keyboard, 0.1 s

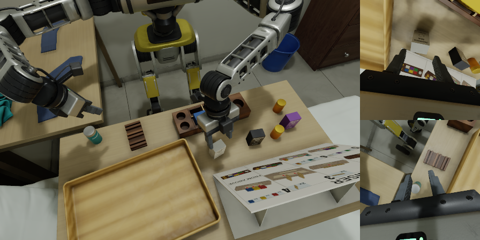R -286 493 348, 25 91 34, 81 0 -59, 37. L 95 587 277, 13 97 -22, 87 0 49, 60. Base. Camera 1471, -4 86 51, 100 5 0

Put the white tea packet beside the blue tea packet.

L> s1
